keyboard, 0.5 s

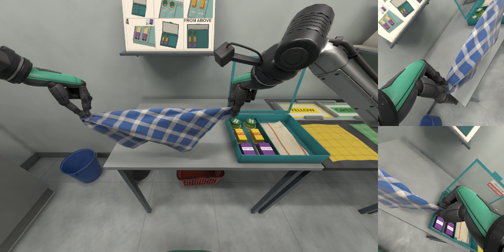R 134 218 317, -4 100 0, -1 0 100, 0, tips 14 42 125, 24 49 125, 4 47 125, -10 43 56, -22 42 51. L -315 216 317, 3 100 -1, -49 0 -87, 0, tips 15 -36 126, 24 -47 125, 5 -49 127, -10 -43 56, -22 -42 51. Base. Head 0 33. Camera 491, 0 66 76, 100 0 0

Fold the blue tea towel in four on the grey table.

R> f5 s15 k3 j2 L> f5 s15 k2 j1
